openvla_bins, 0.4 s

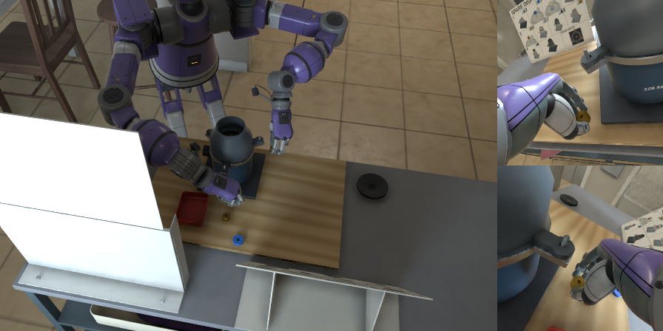R -60 103 1346, 3 53 85, 98 16 -13, 17, tips 15 30 124, 24 62 126, 6 62 125, -10 43 55. L 85 -60 1482, -14 66 74, -22 -75 63, 16, tips 15 -31 124, 24 -62 125, 6 -62 125, -10 -42 56. Base. Camera 1148, 1 -65 -76

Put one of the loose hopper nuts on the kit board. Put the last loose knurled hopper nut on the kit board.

128 143 144 127 129 129 5 128 127 128 128 129 128 128 128 128 128 128 128 129 141 146 128 130 130 3 128 128 128 128 128 128 128 128 128 128 128 128 128 128 128
